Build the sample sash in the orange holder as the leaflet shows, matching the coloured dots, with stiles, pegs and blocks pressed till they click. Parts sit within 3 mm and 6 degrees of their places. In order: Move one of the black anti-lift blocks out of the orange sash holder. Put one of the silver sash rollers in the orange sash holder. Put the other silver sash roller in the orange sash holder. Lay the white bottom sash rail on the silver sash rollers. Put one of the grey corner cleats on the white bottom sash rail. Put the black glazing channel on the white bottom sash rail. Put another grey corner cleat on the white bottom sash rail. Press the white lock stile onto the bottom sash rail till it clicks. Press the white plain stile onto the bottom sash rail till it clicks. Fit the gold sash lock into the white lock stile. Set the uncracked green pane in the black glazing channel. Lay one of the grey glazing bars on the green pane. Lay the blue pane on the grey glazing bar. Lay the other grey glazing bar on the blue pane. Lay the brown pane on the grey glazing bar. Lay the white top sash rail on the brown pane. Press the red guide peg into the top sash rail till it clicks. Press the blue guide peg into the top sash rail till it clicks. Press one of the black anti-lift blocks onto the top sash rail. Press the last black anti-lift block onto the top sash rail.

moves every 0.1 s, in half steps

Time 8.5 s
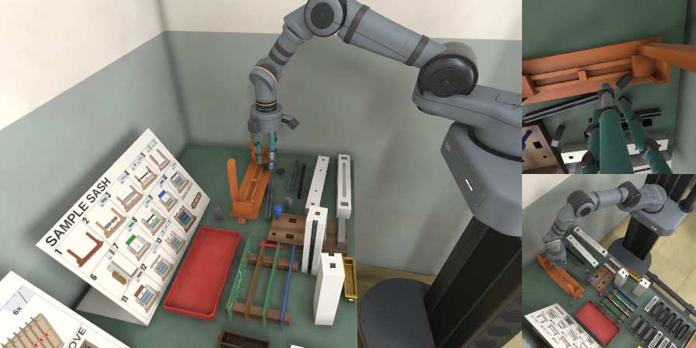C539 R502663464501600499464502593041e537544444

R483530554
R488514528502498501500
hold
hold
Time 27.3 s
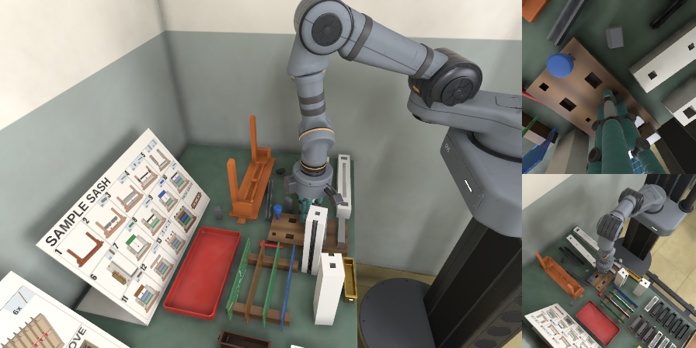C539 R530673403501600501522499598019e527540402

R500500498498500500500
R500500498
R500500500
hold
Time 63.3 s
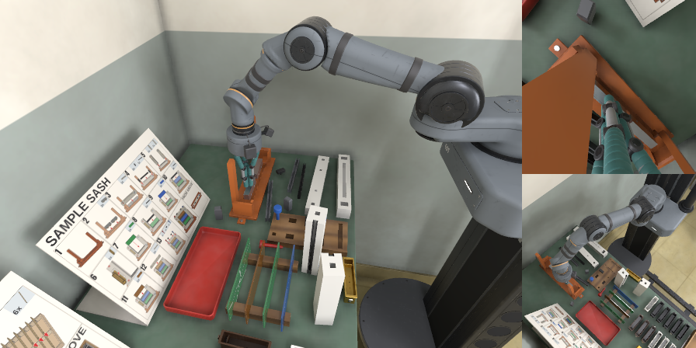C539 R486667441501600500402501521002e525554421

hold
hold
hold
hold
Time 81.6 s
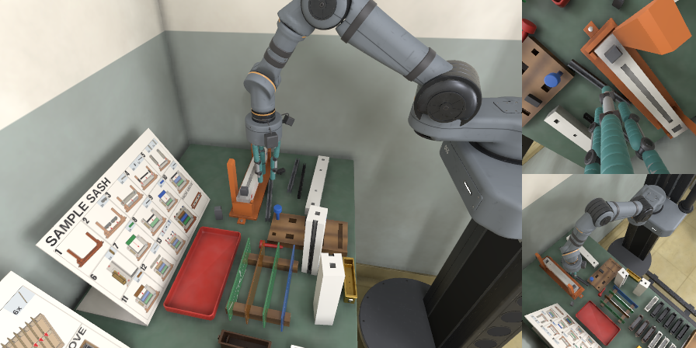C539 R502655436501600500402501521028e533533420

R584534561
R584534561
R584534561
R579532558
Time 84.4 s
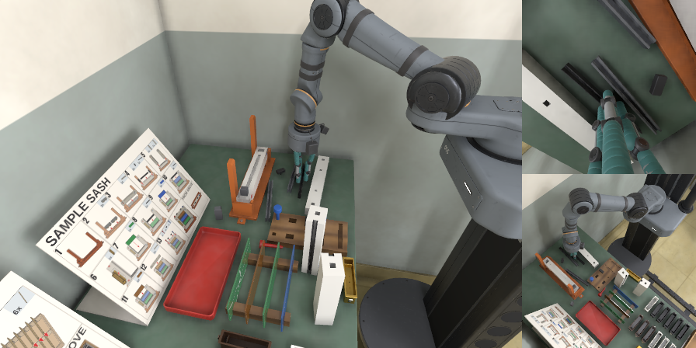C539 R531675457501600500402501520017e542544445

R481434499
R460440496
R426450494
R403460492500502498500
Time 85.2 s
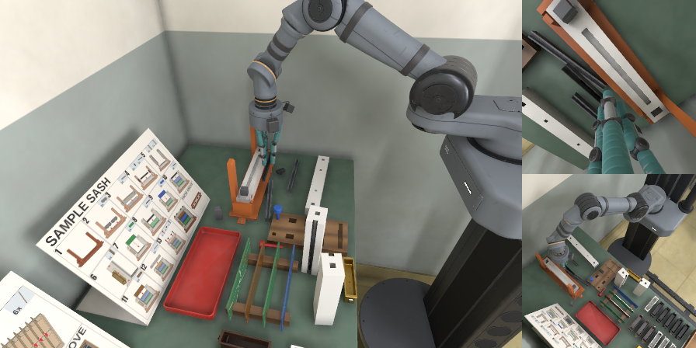C539 R500655455502600500402502521017e534539432

R430510493
R458522498
R482518502
R494506501
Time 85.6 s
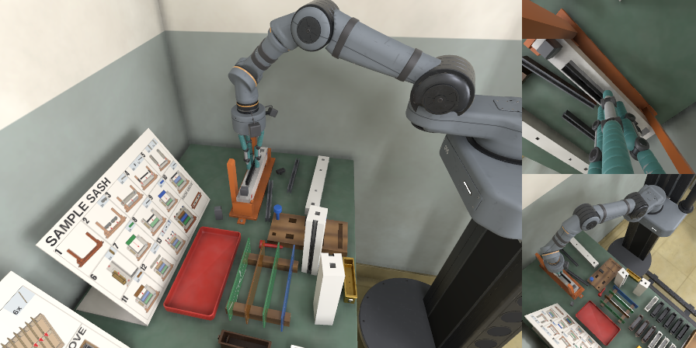C539 R489658454502600500402502521017e529548431

hold
hold
R500500500498502500500
R500502500496502501500
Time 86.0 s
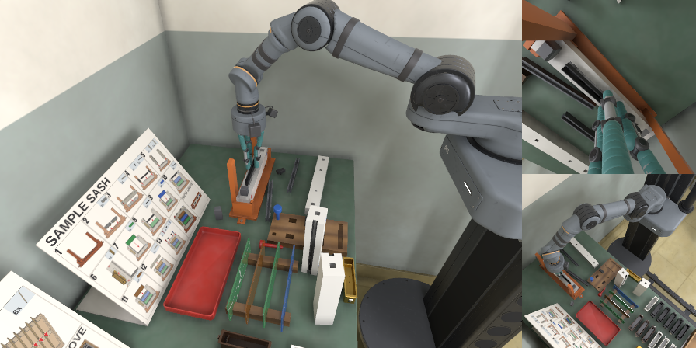C539 R489658454501600499402501522017e529548431

R500504500496500501500
R500504498496500501500
R499506496496500501500
R500508498
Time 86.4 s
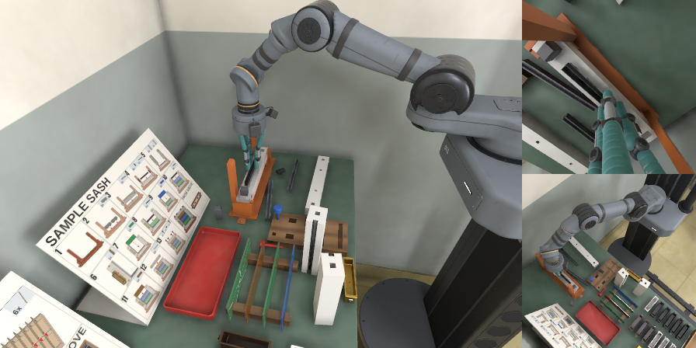C539 R489659453500600497402501522017e529549433

R500506500498500500500
R500504502
R501502504
R501502504
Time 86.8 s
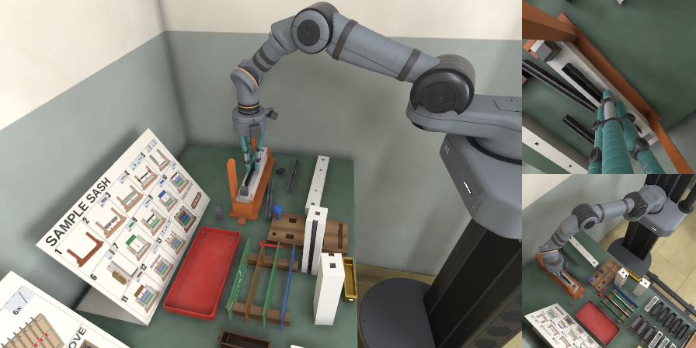C539 R489660454500600496402501522017e529550434

R500502502502500500500
R500502502
R500502500504500499500
R500504500504500499500
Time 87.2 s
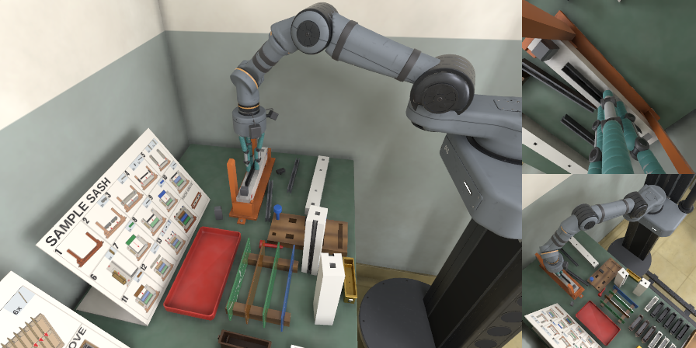C539 R489661454500600497402501522017e529550433

R500506500504500499500
R500506500504500499500
hold
hold
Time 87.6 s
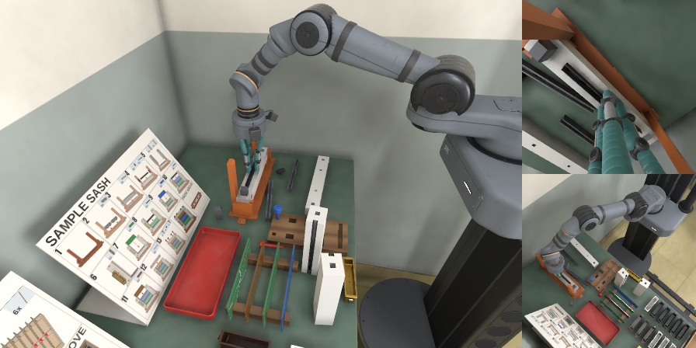C539 R489662454501600500402501522017e528550432

R500500500
hold
R500500500500500500513
hold
hold
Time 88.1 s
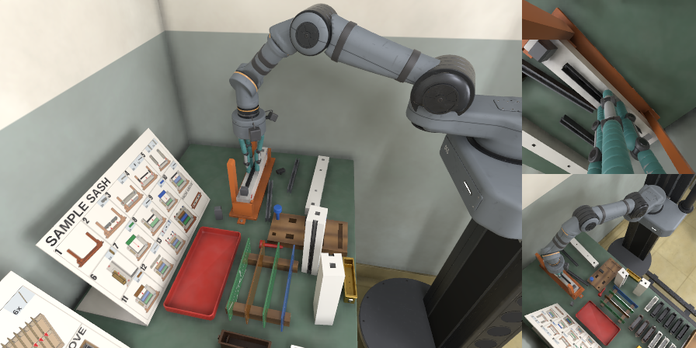C539 R489662454501600500402501522020e528550432

hold
hold
hold
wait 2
R500472500
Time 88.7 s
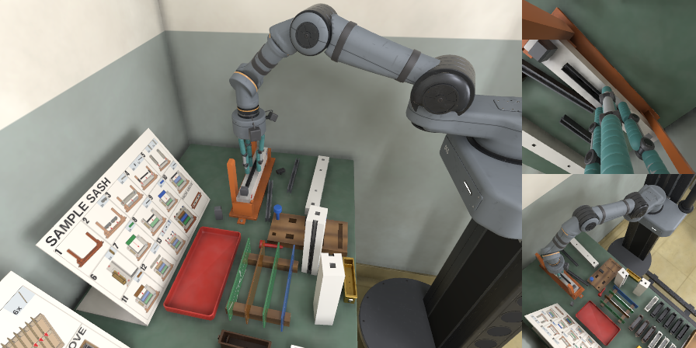C539 R489662454501600500402501522030e528550432

R500442498500502500500
R498430492500508500500
R498436482500514500511
R493448471500524498500
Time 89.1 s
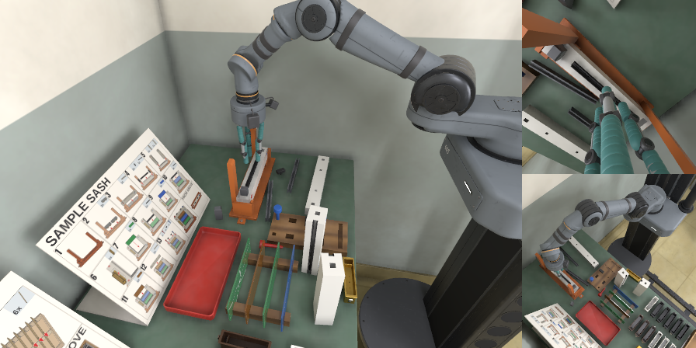C539 R489649452500600500404500527031e531541429

R489456464500534498500
R488458462500538500500
R490460461500540500500
R490460459500540498500
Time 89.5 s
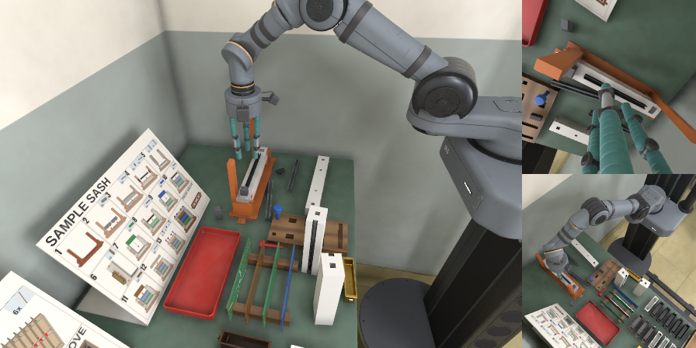C539 R486639444500600500415500553041e532535422

R488460460500538498500
R488460460500538500500
R490458461500538500500
R490458461500538500500
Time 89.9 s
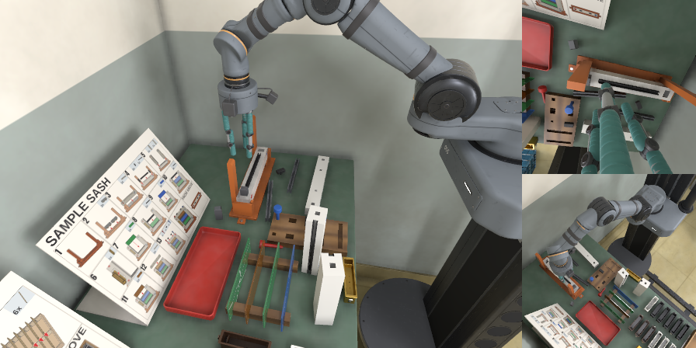C539 R484630436501600500434500575041e533530415

R488460460500538500500
R488460460500538498500
R488460460498538499500
R488458460498538500500
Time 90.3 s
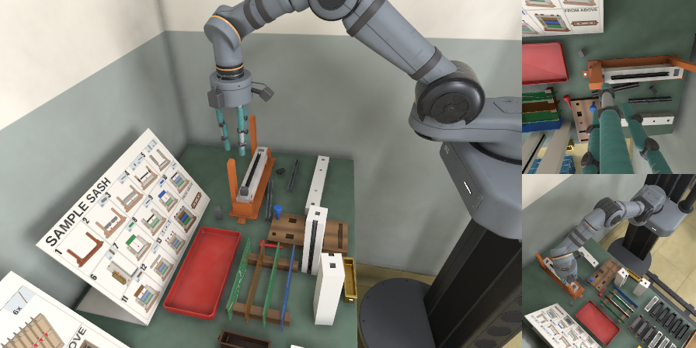C539 R481621427501600500458500591041e533527409

R490460461500538500500
R490460461500538500500
R488460460500538500500
R488462462500538498500
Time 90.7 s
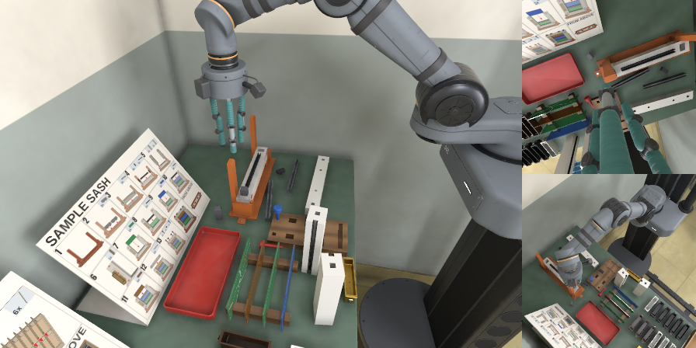C539 R479613419501600500486500599041e534525403

R488468462500538498500
R487486472500538500500
R485508481500538500500
R484530494500538500500
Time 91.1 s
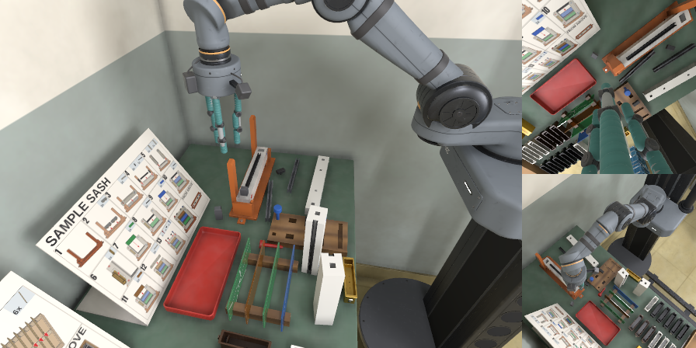C539 R476609413501600500515499599041e532526399

R484548500500538500500
R483556504500538500500
R482556502500538502500
R481554505500538502500
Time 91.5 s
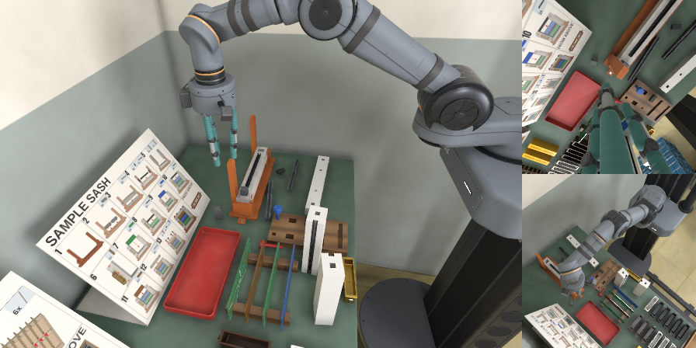C539 R472620413502600500543499590041e527533399

R481554505500538502500
R481556505500538502500
R480556503500538502500
R482554502500538502500
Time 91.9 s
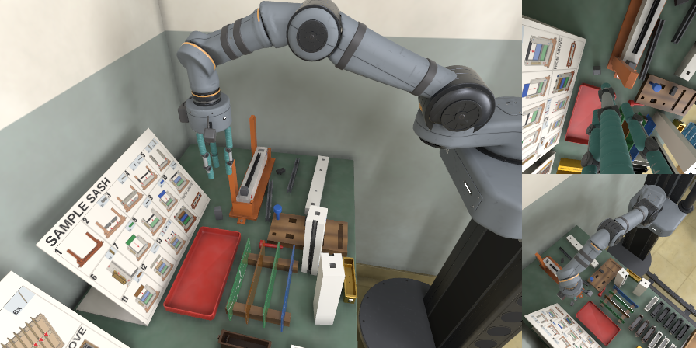C539 R469632414502600500567499574041e523543400

R483554504500538502500
R481556505500538502500
R481556505500538500500
R481556505500538500500
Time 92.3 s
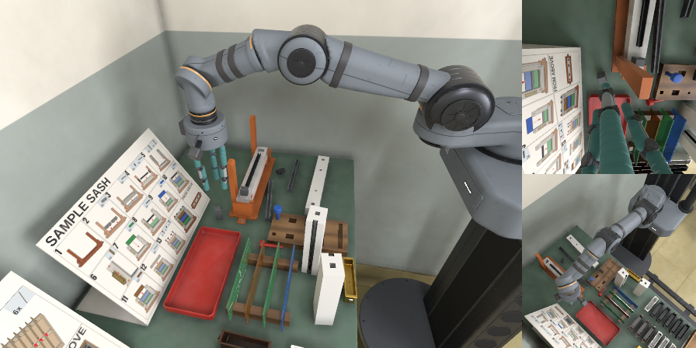C539 R465644414502600500585498552041e519555401

R481556505500538502500
R481554505500536502500
R480552503500534502500
R484544504499530502500e501580518
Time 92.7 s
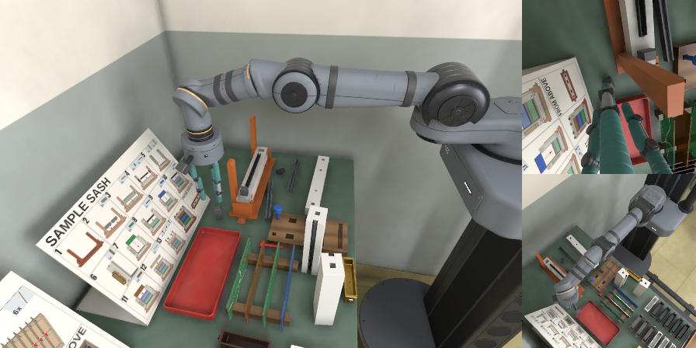C539 R461656415502600501596498527041e517571403

R490532502499522502500e506558517
R494516501500512502500e507532511
Re503510503
R498500499
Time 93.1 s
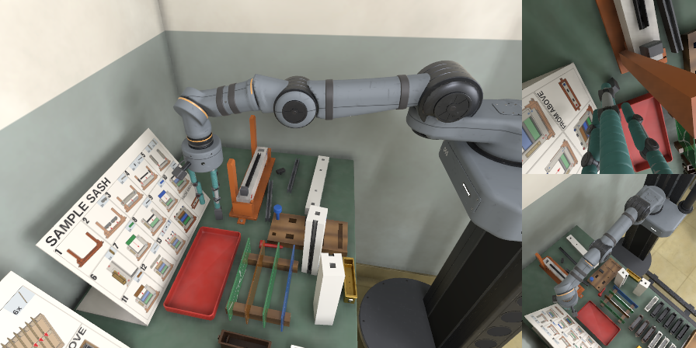C539 R460661416501600501599499516041e517580406

hold
hold
hold
R502516500e502518501
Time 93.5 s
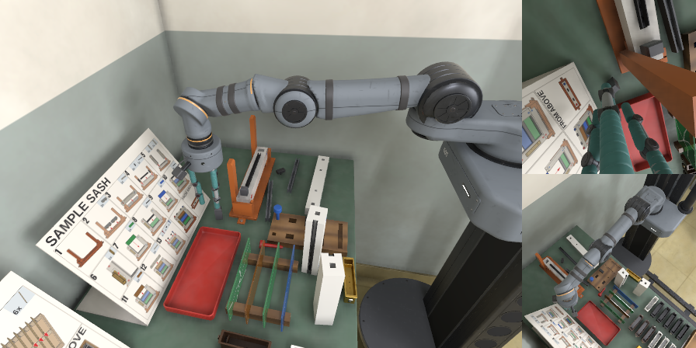C539 R460661416501600501599499516041e517579406

R502520500
hold
hold
R500500500
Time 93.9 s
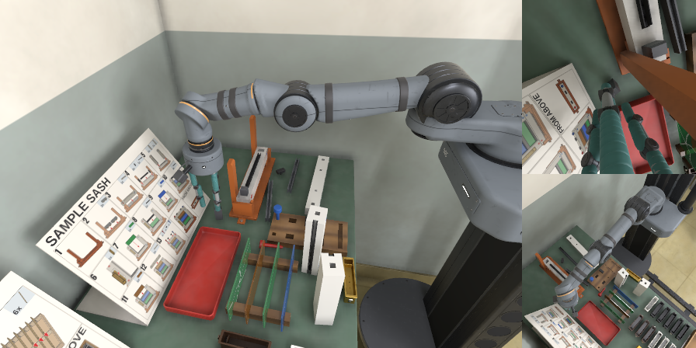C539 R460663416501600501599499516041e517582406

hold
R500502500
R500510500e500512500
R500526500e502528500
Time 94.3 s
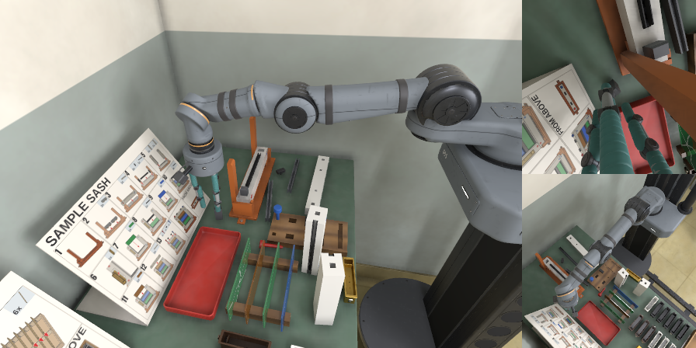C539 R460665416501600500599499516041e517583406

R500540500e500542500
R498542500e500544500
R500536500e500536500
R500518500e500518500
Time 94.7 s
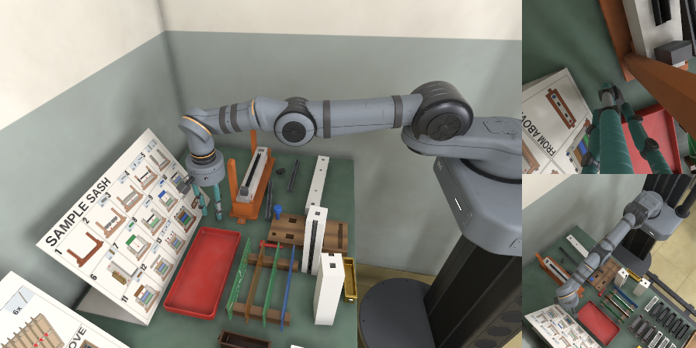C539 R460673416501600500599499516041e517592406

Re502508500
hold
hold
hold
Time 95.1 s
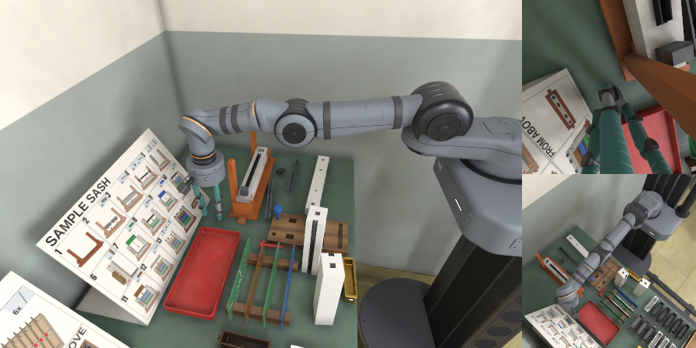C539 R460673416501600501599499516041e517593406

R500502498500500500476
hold
R500500500
hold
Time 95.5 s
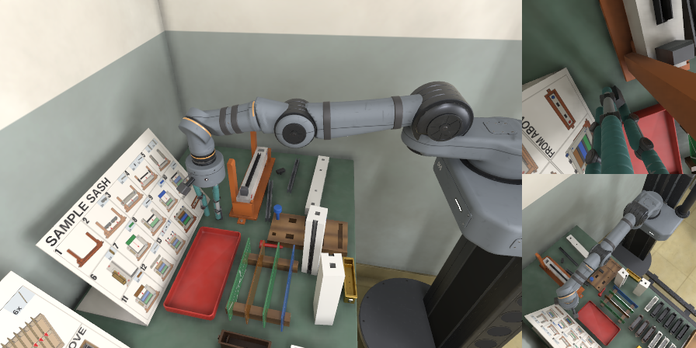C539 R460673416501600501599499516023e517593406

hold
hold
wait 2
R500498500
R500486500e500484502
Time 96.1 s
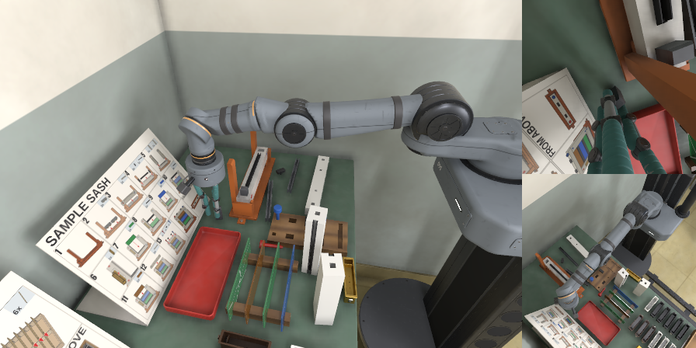C539 R460673416501600501599499516020e517592406

R500470500e500468502
R500456500e500458500
R500454502e500454502
R500458500e500456500
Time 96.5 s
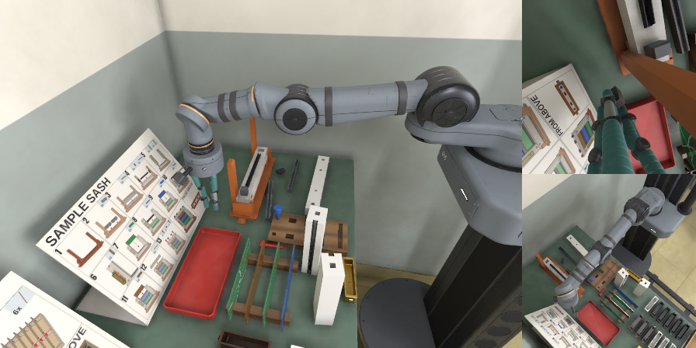C539 R460664416501600501599499516020e517584406

R500470500e501466498
R500484500e502484501
Re500496500
hold
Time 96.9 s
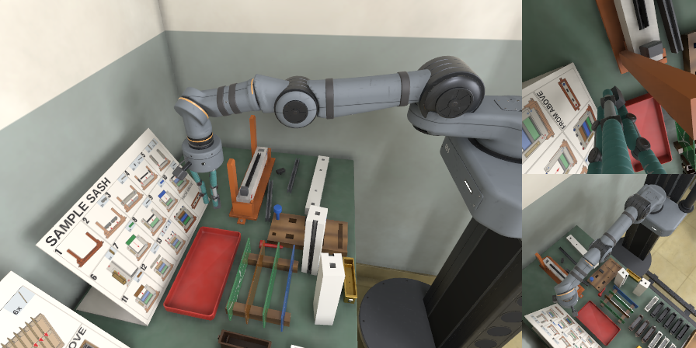C539 R460661416501600500599499516020e517580406

hold
hold
hold
R500498500
R501488498500498502500e505488519
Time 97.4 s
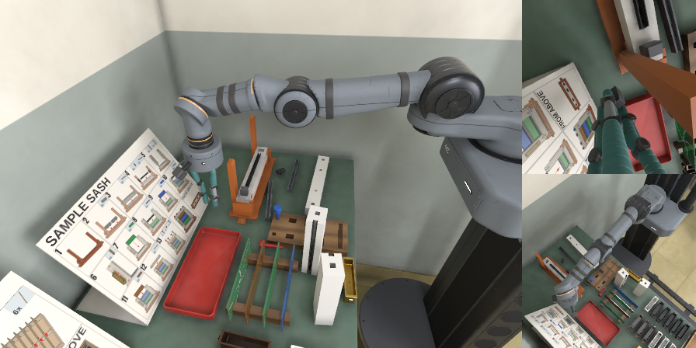C539 R460660415501600501599499516020e517580406

R505476497502494501500e515472525
R511468501502494501500e518462520
R512468497500494502500
R509462494501490504500
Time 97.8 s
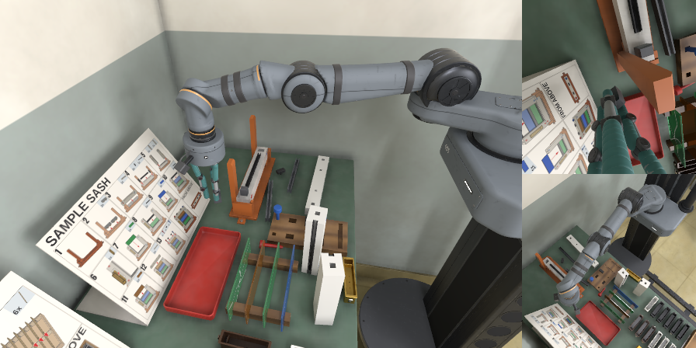C539 R462654415499600503598501521020e521573410

R515434492503482505500
R519402493506474507500
R522388490508470508500
R522388488508470508500
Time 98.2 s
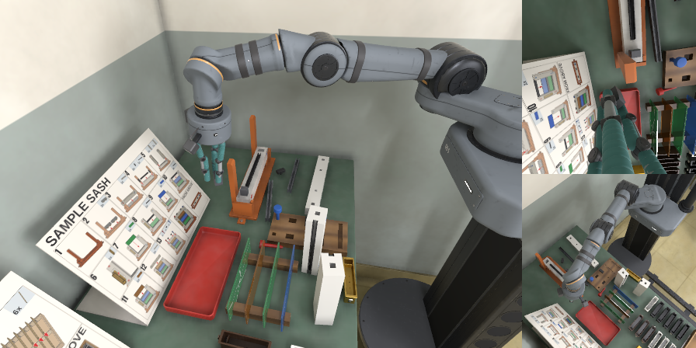C539 R465633413491599507592505540020e529559412

R519390487510470508500
R518388489510470508500
R520388489508470506500e538430495
R521392493508470506500e536436497
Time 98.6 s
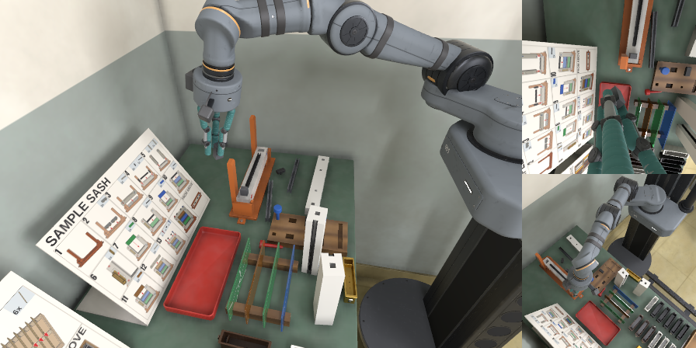C539 R469609411482598510580508560020e540543411

R525408500509468504500e539442500
R532428511510464499500e539448507
R538464521511464493500e534464512
R541496533512464489500e531478517
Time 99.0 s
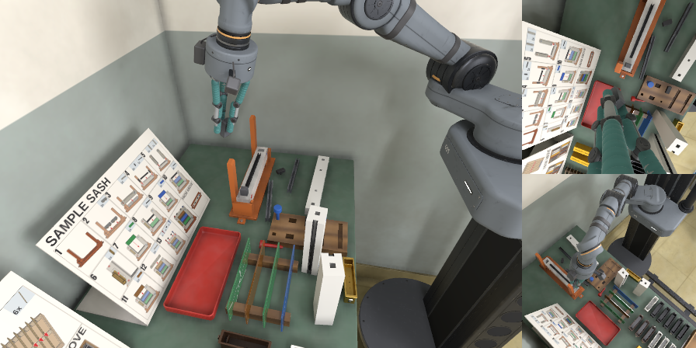C539 R476597414480597513562502579020e548533413

R543512539511466487500e528488520
R545514538509466487500
R545514538509466487500
R545514538511466487500
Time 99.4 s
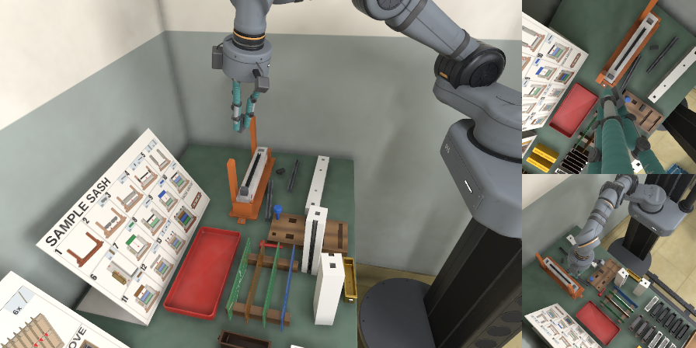C539 R486600422485598515539492592020e555530417

R545514538511464487500
R545514538511464487500
R545514538511466487500
R545514538511466485500
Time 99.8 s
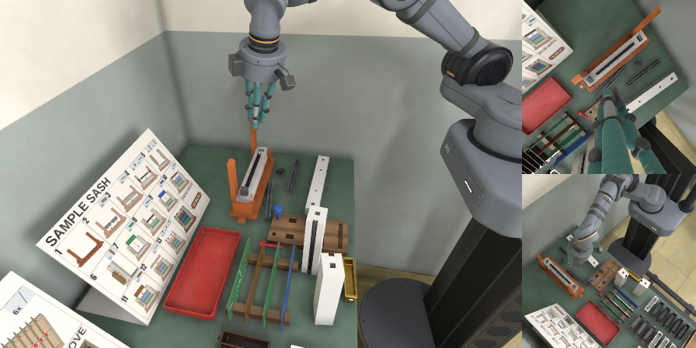C539 R495603431489597520512481597020e562527420

R543514539511466485500
R545514538509466487500
R545514540509466487500
R545512540511466487500
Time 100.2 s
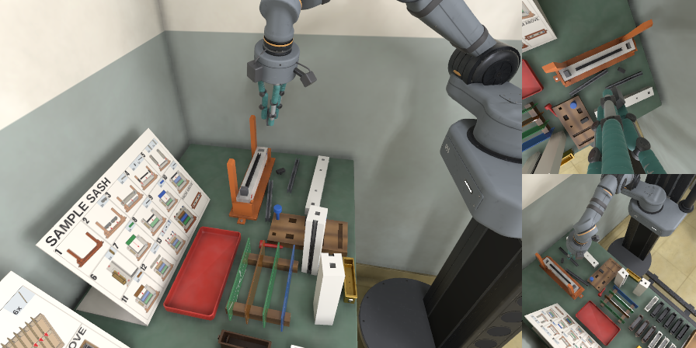C539 R505606439493597525484474595020e568524423

R541514539511466487500
R537518540509466487500
R525528541503466489500
R511538545499464490500
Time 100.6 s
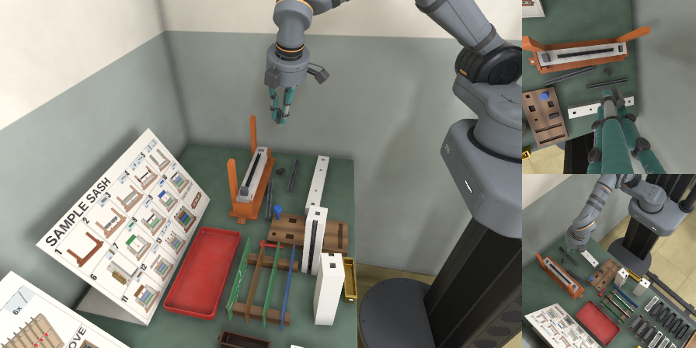C539 R512611448494596528457472586020e573522426

R494548549496464491500e494528534
R484554550492464492500
R480556551490464492500
R479554549490464492500
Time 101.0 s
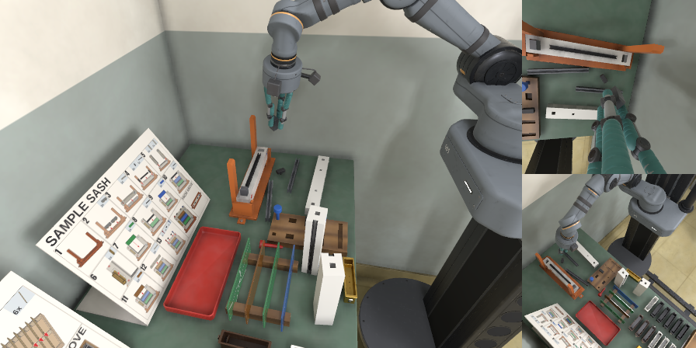C539 R509623458494598520434482573020e569529434

R479556549490464494500
R479556549490464494500
R479554549490464494500
R479554549490462494500
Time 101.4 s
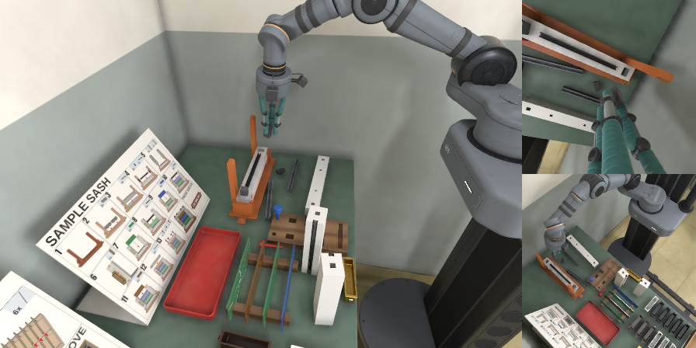C539 R505635469496599510416491554020e561538444

R479556549492462494500
R481556548492464494500
R483552546492466494500
R484550543492470494500
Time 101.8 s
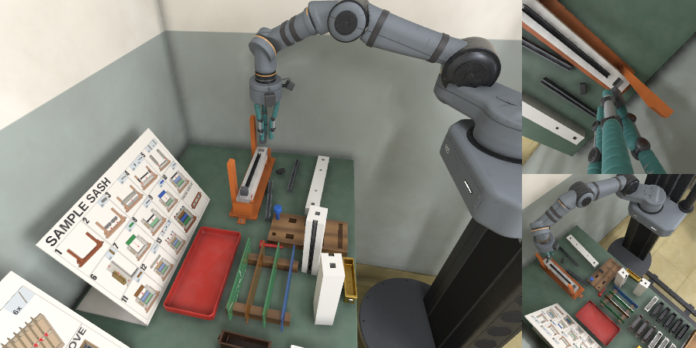C539 R501647479500600502405500530020e552550453

R487546530495478497500
R492538517498486499500
R498520507
hold
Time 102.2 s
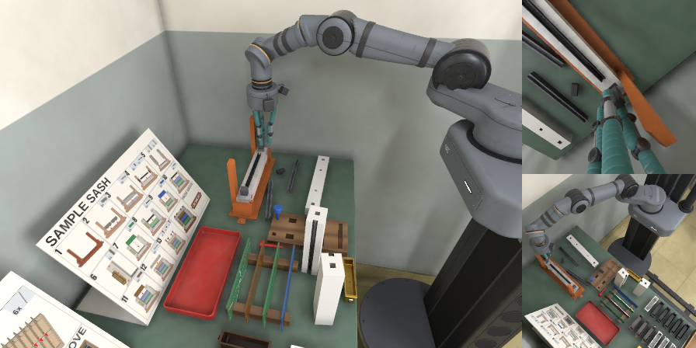C539 R500654482502600499402502522020e547559456

hold
hold
hold
R500506500
R500510500500500502500
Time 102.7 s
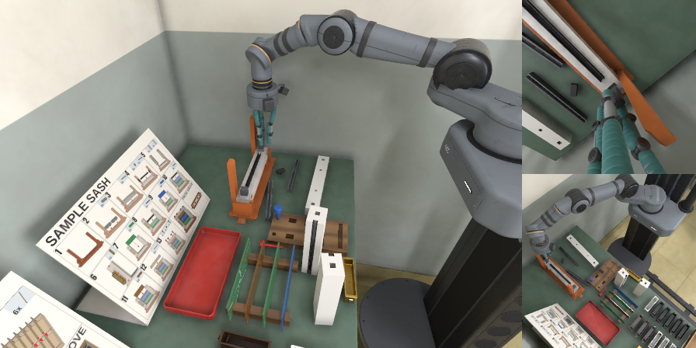C539 R500654482501600500402501522020e547559456

R500510500
R500508500
R500508500
R500508500e500512502
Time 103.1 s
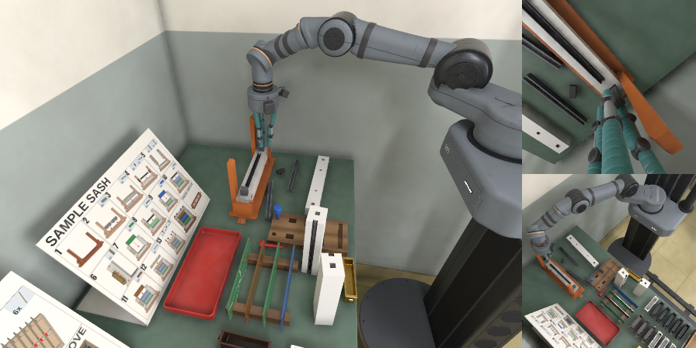C539 R500656482501600500402501522020e547560456

R500506500
hold
hold
R500512500
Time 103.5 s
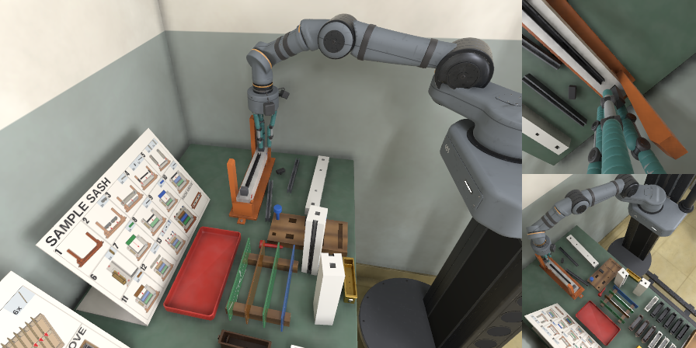C539 R500657482501600500402501522020e548561456

R500524500
R500524500
R498516500
R498508500
